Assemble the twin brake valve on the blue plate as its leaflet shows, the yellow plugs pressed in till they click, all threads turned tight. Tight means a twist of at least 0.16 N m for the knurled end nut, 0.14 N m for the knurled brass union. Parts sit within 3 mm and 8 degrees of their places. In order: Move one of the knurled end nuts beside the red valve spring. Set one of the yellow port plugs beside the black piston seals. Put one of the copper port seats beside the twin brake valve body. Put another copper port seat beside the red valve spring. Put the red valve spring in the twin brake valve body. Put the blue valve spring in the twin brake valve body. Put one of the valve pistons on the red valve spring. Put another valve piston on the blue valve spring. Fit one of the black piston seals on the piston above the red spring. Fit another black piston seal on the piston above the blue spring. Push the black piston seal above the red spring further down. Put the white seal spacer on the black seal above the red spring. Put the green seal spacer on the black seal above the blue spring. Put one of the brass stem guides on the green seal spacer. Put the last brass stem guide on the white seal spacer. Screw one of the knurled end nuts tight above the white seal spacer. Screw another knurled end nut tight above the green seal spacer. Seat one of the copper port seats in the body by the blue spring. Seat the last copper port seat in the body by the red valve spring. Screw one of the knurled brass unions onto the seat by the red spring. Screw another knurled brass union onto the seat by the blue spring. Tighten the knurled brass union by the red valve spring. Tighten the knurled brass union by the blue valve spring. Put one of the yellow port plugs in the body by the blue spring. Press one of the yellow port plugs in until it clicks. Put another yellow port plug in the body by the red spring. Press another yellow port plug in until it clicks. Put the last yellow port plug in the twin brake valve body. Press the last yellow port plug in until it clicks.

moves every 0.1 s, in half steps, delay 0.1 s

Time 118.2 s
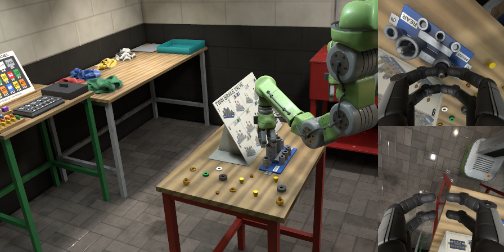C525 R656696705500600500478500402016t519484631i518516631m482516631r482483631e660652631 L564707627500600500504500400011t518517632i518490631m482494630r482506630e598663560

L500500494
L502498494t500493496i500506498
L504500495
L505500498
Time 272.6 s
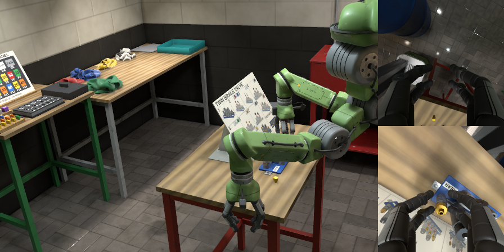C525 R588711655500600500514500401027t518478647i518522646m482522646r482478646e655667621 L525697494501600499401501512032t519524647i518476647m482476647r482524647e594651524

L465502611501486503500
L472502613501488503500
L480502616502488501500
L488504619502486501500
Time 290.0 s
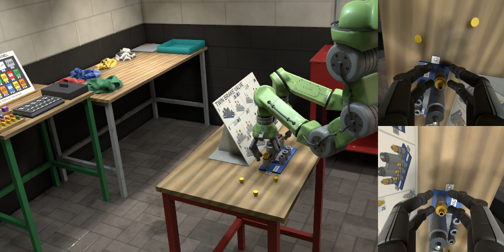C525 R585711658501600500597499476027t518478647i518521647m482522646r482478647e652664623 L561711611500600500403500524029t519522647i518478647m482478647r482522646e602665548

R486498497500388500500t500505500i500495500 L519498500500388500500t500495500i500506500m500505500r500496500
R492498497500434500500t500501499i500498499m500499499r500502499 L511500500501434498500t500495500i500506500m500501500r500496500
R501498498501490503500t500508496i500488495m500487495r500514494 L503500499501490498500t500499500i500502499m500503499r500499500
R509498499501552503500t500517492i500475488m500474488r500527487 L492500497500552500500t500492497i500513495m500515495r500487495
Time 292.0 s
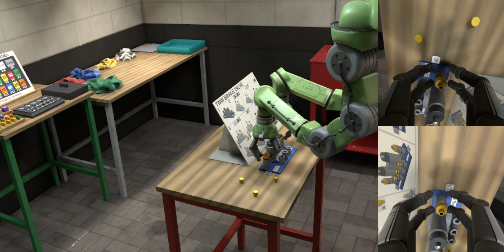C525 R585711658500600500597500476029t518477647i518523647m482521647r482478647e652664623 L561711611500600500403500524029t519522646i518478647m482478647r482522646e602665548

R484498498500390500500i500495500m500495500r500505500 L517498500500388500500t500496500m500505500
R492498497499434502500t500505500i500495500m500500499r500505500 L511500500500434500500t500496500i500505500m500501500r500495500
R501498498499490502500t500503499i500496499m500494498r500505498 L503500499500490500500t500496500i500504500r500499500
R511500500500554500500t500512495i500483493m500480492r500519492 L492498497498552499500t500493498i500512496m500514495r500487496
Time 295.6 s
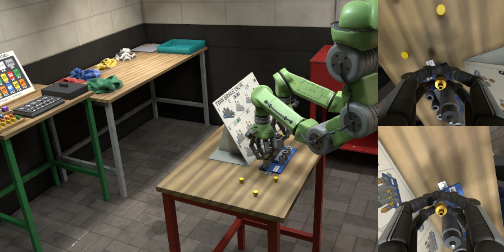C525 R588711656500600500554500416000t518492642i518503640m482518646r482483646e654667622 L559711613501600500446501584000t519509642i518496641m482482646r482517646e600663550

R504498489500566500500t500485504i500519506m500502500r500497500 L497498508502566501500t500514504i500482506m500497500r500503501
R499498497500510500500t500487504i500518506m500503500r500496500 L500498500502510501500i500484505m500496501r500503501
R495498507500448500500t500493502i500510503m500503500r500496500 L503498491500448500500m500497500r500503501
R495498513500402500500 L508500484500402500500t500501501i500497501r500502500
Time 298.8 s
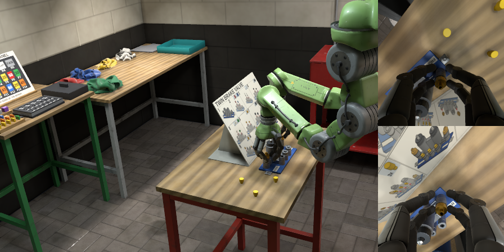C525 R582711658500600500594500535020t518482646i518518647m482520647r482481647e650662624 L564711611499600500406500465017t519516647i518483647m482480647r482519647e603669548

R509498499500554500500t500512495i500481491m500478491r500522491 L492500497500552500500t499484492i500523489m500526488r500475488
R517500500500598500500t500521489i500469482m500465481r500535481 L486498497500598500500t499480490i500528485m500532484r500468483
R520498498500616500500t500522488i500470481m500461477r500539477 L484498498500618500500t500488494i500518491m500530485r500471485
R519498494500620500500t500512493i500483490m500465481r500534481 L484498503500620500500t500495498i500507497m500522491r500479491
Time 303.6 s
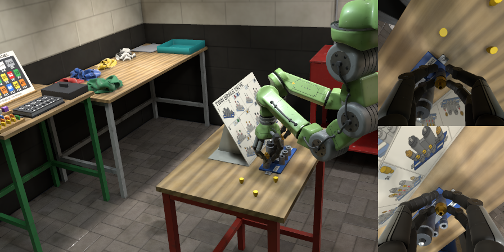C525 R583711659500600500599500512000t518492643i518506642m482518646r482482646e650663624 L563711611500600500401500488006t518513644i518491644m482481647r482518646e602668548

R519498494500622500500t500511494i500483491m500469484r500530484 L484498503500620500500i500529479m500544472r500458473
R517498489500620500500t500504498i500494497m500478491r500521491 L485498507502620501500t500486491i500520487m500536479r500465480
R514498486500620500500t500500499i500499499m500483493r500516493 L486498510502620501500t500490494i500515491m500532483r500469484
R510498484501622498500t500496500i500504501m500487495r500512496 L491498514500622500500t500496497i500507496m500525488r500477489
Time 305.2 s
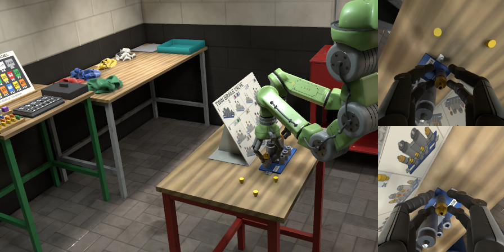C525 R583711658501600500598499519022t518481647i518519647m482520647r482480646e650663624 L563711611499600500402500480025t518520646i518480647m482480647r482519647e602668548

R501498498500490500500t500501500i500499500m500498499r500501500 L503500499500492500500t500496501i500505500m500499500r500500499
R509498499500552500500t500508497i500488495m500485495r500514495 L492500497500552500500t500497499i500505498m500506498r500493497
R517498500502598501500t500518491i500473486m500470486r500529486 L486498497498598499500t500488494i500519491m500523491r500478490
R520498498502618501500t500526485i500464477m500459476r500540476 L484498498498618499500t500478488i500531482m500536481r500464481
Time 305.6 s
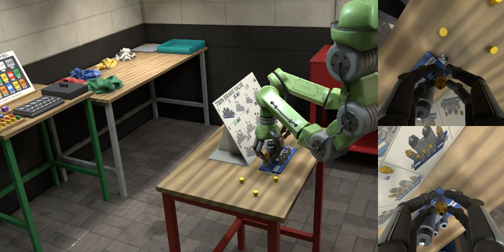C525 R583711658500600500599500512006t518488645i518510644m482518646r482482646e650663624 L563711611500600500401500488013t518515646i518487645m482480647r482518646e602669548

R519498494500622500500t500517490i500476484m500462477r500537478 L484498503500620500500t500478488i500531480m500541476r500460476
R516498491500622500500t500510495i500486492m500469485r500530485 L485498505502620501500t500486492i500519488m500537479r500463479
R513498488500620500500t500506496i500491495m500474488r500525488 L488498509502620501500t500490494i500514491m500532483r500468483e493478508
R510496484500620500500t500501499i500498499m500480492r500519493 L492498512500622500500t500496498i500506497m500525489r500475489e492476512
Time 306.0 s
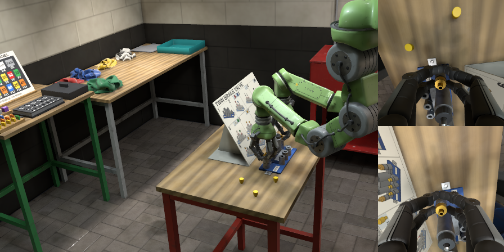C525 R587712657500600500571500430000t518493643i518503641m482518646r482483646e653667623 L559712613500600500428500570000t518508642i518498640m482482646r482517646e601665549

R508498484500612500500t500491502i500511504m500493498r500506498 L493498513500612500500t500507502i500491503m500509497r500491497e494478511
R504498489500566500500t500485504i500520506m500503500r500497501 L497498508502566501500t500515504i500480506m500498500r500503500
R501498498500510500500m500503500r500496500 L501498498502510501500t500514504i500480506m500497500r500505500
R498498506500448500500m500503500r500496501 L503498491500448500500m500497500
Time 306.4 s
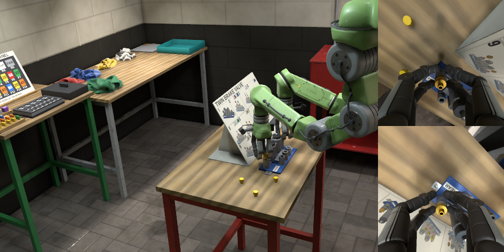C525 R588711655500600500517500402019t518481645i518516645m482520647r482481646e655669622 L558711615500600500483500598017t518518645i518485645m482480647r482519646e600661551

R493500513500402500500r500498500 L507500486500402500500i500495501r500503500
R491500514500382500500t500500501i500501500 L512500485500384500500t500499500m500499500r500501500
R490498511500380500500t500501500m500499500 L514500484500380500500t500499500
R487498506500380500500m500499500 L517498489500380500500i500501500r500499500
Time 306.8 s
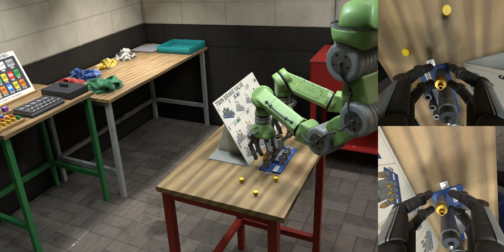C525 R586711658500600500577500436030t518477647i518523647m482522647r482478647e653667623 L559712612500600500423500564030t518523647i518477647m482478647r482522646e601663549

R484500503500380500500t500503500i500498500m500497500r500503500 L519498494500380500500t500498500i500502500m500503500r500498500
R483498500502380501500t500505500i500495500m500495500r500505500 L520498498500378500500t500496500i500505500m500505500r500495500
R484498497499388502500t500505500m500495500 L519500500500388500500t500495500i500505500
R492498497499434502500t500505500i500495500m500500499r500505500 L511500500500434500500t500495500i500505500m500499500r500495500
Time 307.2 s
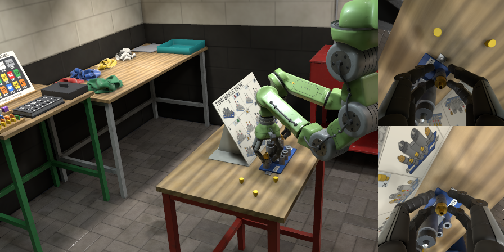C525 R583711658501600500598499519023t518481647i518520647m482520647r482481647e650663624 L563711611500600500402500480024t518520647i518480647m482480647r482520646e602667548

R500498500500490500500t500501499i500499499m500497499r500502499 L503500499501490498500t500499500i500501500m500502500r500499500
R510498501502552501500t500508497i500488496m500485495r500514495 L492500497498552499500t500492497i500513495m500515495r500486495
R517500500502598501500t500516492i500476488m500472488r500527487 L486500497498598499500t500482491i500527486m500531485r500471486
R520500497500618500500t500524487i500466479m500461477r500539477 L484498498500618500500t500475485i500536477m500541475r500461476
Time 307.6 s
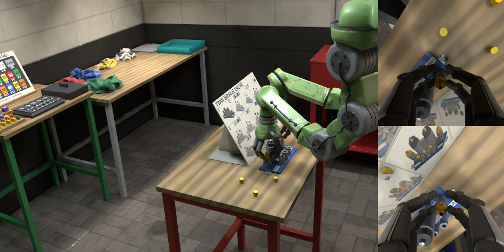C525 R583711659500600500599500512007t518488645i518511644m482518646r482482647e650663624 L563712611500600500401500488007t518512645i518489644m482481647r482517646e602668548

R519498494500622500500t500518489i500474483m500460476r500540476 L484498503502622501500t500484490i500523485m500539477r500463478
R517498489500620500500t500511494i500484491m500467483r500533483 L485498507502620501500t500491495i500513493m500531484r500471485
R514498486500620500500t500507496i500490495m500472487r500528486 L486496510500620500500t500495497i500508496m500526488r500475488
R510498484500620500500t500501499i500497499m500479491r500521491 L490496511499620502500t500500499i500501499m500520492r500482492
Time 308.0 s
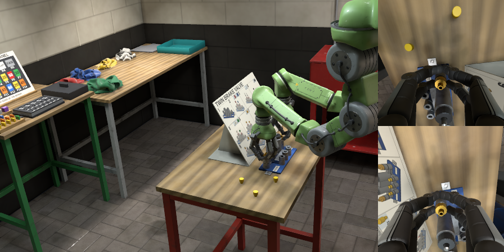C525 R587712657500600500571500430000t518493642i518504640m482517646r482483646e653667623 L559712613501600500429500570000t518507642i518497640m482482646r482517646e601664549

R508498484500612500500t500491502i500509503m500493497r500507497 L493498513502612501500t500509503i500489504m500507498r500494498
R504498489500566500500t500485504i500519506m500502500r500497500 L497498508502566501500t500515504i500481506m500498500r500503500
R501498498501510498500t500486504i500518506m500503501r500496501 L500498500502510501500i500482506m500496501r500504501
R498498506501448498500t500492502m500503500r500496500 L503498491500448500500t500507502i500489503m500497500
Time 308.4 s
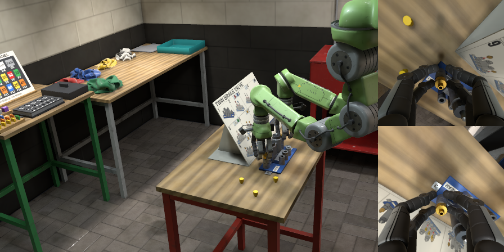C525 R588711655500600500518500402018t518482645i518516645m482520646r482481646e655670621 L558711615500600500483500598020t518519645i518484645m482480647r482520646e600661551

R493500513500402500500i500504501m500502500 L508500484500402500500i500496501m500498500
R491500514498382499500m500501500r500499500 L512500483500382500500m500499500
R490498511500380500500t500501500 L515498486500380500500t500499500
R487498508499380502500m500499500 L517498489500380500500i500501500m500501500
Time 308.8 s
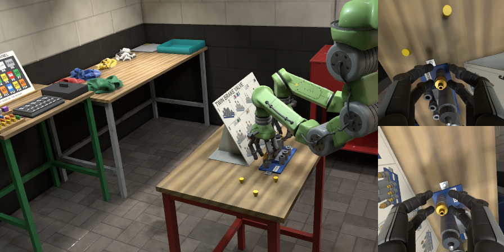C525 R586711658501600500577499436030t518477646i518523647m482522647r482478646e653667623 L559711612500600500423500564030t518523647i518477647m482478647r482522647e601664549

R484498503499380502500i500497500m500497500r500502500 L519500494500380500500t500497500i500503500m500503500r500496500
R484498498500380500500t500504500i500494500m500495500r500505500 L520500498500380500500t500495500i500505500m500506500r500494500
R484500497500388500500m500495500r500505500 L519500500501388498500t500495500i500505500r500494500
R492500499501434503500t500504500i500494500m500499500r500505500 L511500500501434498500t500495500i500505500m500501499r500499499
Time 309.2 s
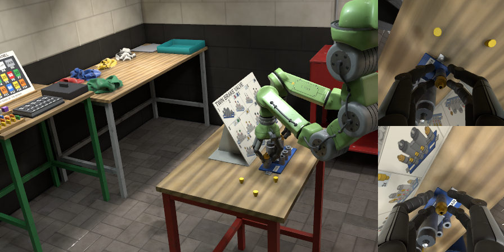C525 R583712658501600500598499520023t518480646i518519647m482520647r482481647e650663624 L563711611499600500402499480023t518519647i518481647m482480647r482519647e602668548

R501498498501492503500t500504501r500500499 L501500498500492500500t500497499i500506498m500508497r500492497
R511498500500552500500t500502499i500495498m500493498r500506498 L492498497500552500500t500489495i500518492m500522491r500478491
R517498500500598500500t500512495i500481491m500478491r500521491 L486498497500596500500t500481490i500528484m500533483r500467483
R520498498500618500500t500520489i500469482m500465482r500534482 L483498500500618500500t500481490i500526485m500536481r500464480
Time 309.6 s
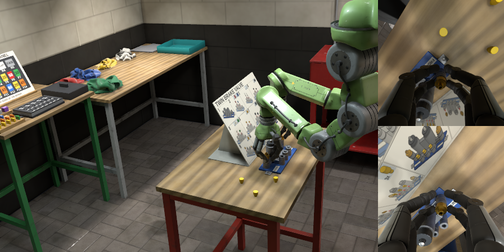C525 R583712658500600500599500512012t518484646i518513646m482519647r482481647e650663624 L563712611500600500401500488000t518509643i518494642m482481647r482517647e602668548

R518498496500620500500t500521489i500470481m500462478r500538478 L484498503499622502500t500490495i500514493m500532484r500468484
R516498491500620500500t500513493i500482489m500466482r500534482 L485496505499622502500t500497498i500504498m500523490r500478490
R515498488501622498500t500508495i500489493m500471485r500529486 L488498509500622500500t500501500i500499501m500518493r500482493
R512498485501622498500t500503498i500496498m500478491r500522491 L490498511500622500500t500504501i500494502m500513495r500487495
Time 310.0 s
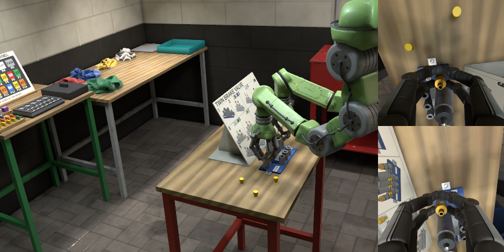C525 R587712657500600500571500430000t518491643i518501641m482518646r482483646e653667623 L559711613500600499428500570000t518508643i518497641m482482646r482517646e601665549

R508498484502612501500t500493502i500511503m500492497r500507497 L493498513502614501500t500510502i500487504m500504498r500497498
R504498489500570500500t500486504i500521506m500502500r500497501 L497498508502572501500t500513503i500483505m500498500r500503500
R504498495500528500500i500520506m500503500r500496501 Lt500510503i500486504m500497500r500504500
Rm500503500r500496500 L503500499500504500500m500497500
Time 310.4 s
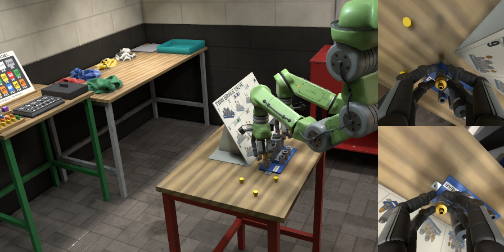C525 R588711655500600500515500401018t518481646i518515645m482520647r482481647e655670622 L558711615500600500485500599022t518520645i518482645m482480646r482520647e599661551

Ri500505501 L503500499t500501501i500497501
Ri500501500r500499500 Lm500499500
R500500500500494500500t500501500m500499500 L501500498500496500500t500499500i500501500
R499500502500482500500i500499500m500499500 L501500496500482500500r500499500
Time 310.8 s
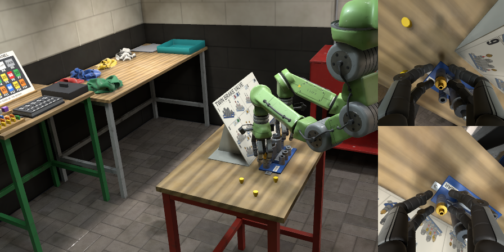C525 R588711655500600500514500401030t518477647i518523647m482522647r482478647e655670621 L558712615500600500486500599029t518522647i518477647m482478646r482522647e599661551

R498500506500442500500r500501500 L505498491500442500500
R496500511500402500500t500501500 L508498484500404500500
R491498514500384500500 L512498483500384500500
R488498511500380500500 L515500486500380500500
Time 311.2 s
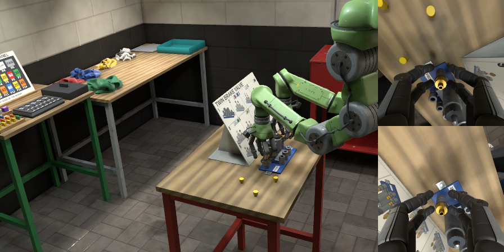C525 R587712657500600500561500421028t518478647i518522647m482521647r482478647e654668622 L559712613500600500439500579028t518522647i518478647m482478646r482521647e600663550

R487498508500380500500 L516500491500380500500
R483498505500380500500t500503500i500496500m500497500r500503500 L517500493500380500500t500497500i500503500m500502500r500497500
R483498500500380500500t500505500i500494500m500494500r500505500 L518500498500378500500t500495500i500505500m500504500r500495500
R484498497499388502500t500505500i500494500r500505500 L519498500500388500500t500495500i500505500m500504500r500495500
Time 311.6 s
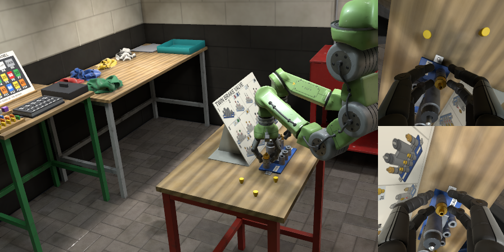C525 R584712659501600500600499498024t518480647i518520647m482521647r482480647e651664624 L562712611500600500400500502025t518520647i518480647m482479646r482520647e602667548

R492498497499434502500t500501500i500498499m500498499r500502499 L513498500500434500500t500499500i500501500m500501500r500499500
R501498498502490501500t500507497i500488495m500486494r500514495 L503500499500492500500t500492497i500512495m500513496r500486495
R511500500502552501500t500516492i500476488m500473487r500527487 L492500497500552500500t500482491i500527486m500528487r500471485
R517498500500598500500t500523488i500468481m500463479r500538479 L486498497498598499500t500474486i500537477m500539477r500460475
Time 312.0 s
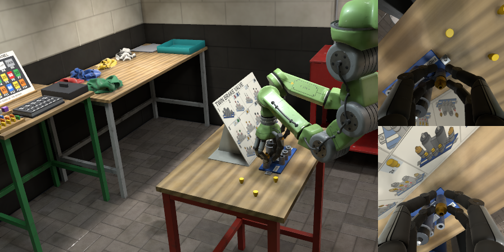C525 R582712659501600500595499530007t518487645i518510644m482518647r482481647e650662624 L564712611500600500404500470008t518512645i518489644m482481646r482518647e603669548

R518498496500618500500t500517490i500475484m500461477r500539477 L484498498500618500500t500483490i500525485m500538478r500461477
R519498494502622501500t500510495i500485492m500469484r500531484 L485498501500622500500t500489494i500515492m500531484r500469484
R517496489502622501500t500503499i500495498m500478491r500522491 L487498502500622500500t500496498i500505498m500522491r500479491
R513498481500622500500t500499500i500501500m500483494r500516494 L486500504500622500500t500500499i500500499m500516494r500484494
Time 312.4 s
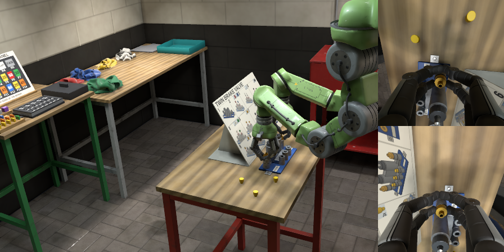C525 R587712659500600501585500448000t518492642i518503641m482517646r482484646e652666623 L560712613500600500415500552000t518508643i518497641m482483646r482516646e601666549

R506498472498622499500t500496501i500505502m500488496r500510496 L484498503502622501500t500504501i500495502m500511496r500489496
R497496471500612500500t500490502i500513504m500497499r500500499 L482498504501614503500t500510502i500487504m500501499r500499499
R492498480500566500500t500487503i500518505m500503500r500494501e500510500 L483498500501572503500t500513504i500482506m500495501r500506501e495482507
R491500495500510500500t500490503m500503500r500495501 L488500498m500496501r500506501
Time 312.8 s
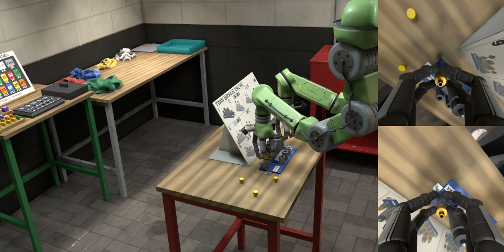C525 R589712655500600500520500402011t518485644i518512644m482519646r482482646e655669622 L559711615500600500481500598011t518515644i518489644m482482646r482518646e600662551

R491500507500448500500i500508502m500504501r500497501 Li500492502m500496501
R495500515498402499500m500502500 L502500501500500500500m500498500r500501500
R495498515498382499500
R493498513499380502500t500501500 Lr500499500
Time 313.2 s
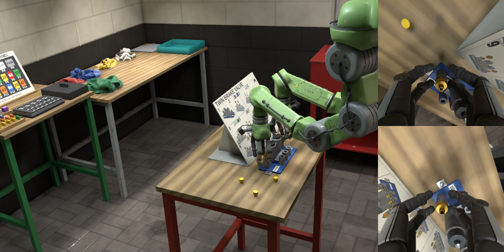C525 R587712657501600500561499421029t518477647i518522647m482522647r482478647e653668622 L557712615500600500486500599029t518522647i518478647m482478647r482522647e599661551

R487498506499380502500i500499500m500499500 Lt500499500i500501500r500499500
R482498502502380501500t500503500i500497500m500497500r500504500
R481498500502380501500t500505500i500495500m500495500r500506500
R484498497500388500500t500505500i500495500m500495500r500506499 L499500497
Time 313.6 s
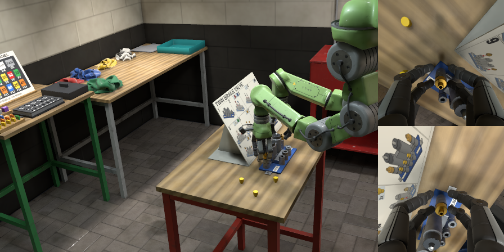C525 R584712659500600500600500498025t518479647i518521647m482521647r482480647e651665624 L558711615500600500486500599028t518522647i518478647m482478647r482522647e600661551

R492498497500434500500t500505500i500495500m500500499r500501499
R501498498499492502500t500507497i500488495m500487495r500514494
R511498500499552502500t500517492i500475487m500472487r500529486
R517498500500598500500t500523487i500467479m500461478r500540477
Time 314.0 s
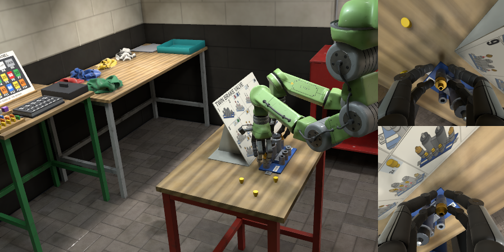C525 R582712658500600500595500530006t518488645i518510644m482519646r482482646e650663624 L558712615500600500486500599027t518522647i518479647m482478647r482522647e600661551

R520498497500618500500t500516490i500477486m500463479r500538478
R520498492502622501500t500509495i500488494m500471486r500530485
R517498489501622498500t500501499i500497499m500480492r500521491
R513498481498622499500t500498500i500502501m500485494r500516494
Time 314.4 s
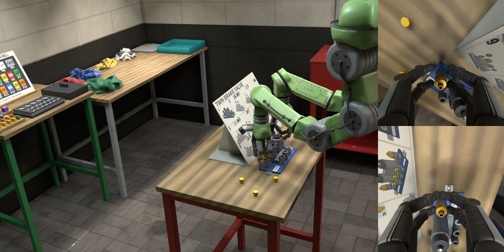C525 R586712659500600501585500448000t518493642i518503640m482518646r482483646e653666623 L558712615500600500486500599027t518522647i518479647m482478647r482522647e600661551

R509498480500622500500t500495501i500506502m500489496r500512496e508510494
R507498481500614500500t500491503i500513505m500495499r500504499e508508494 Lt500502500i500498500m500498500r500502500
R506500489501572498500t500486503i500519505m500504500r500494500
R504500495500528500500t500488503i500516504m500505500r500493500 Li500498500r500502500
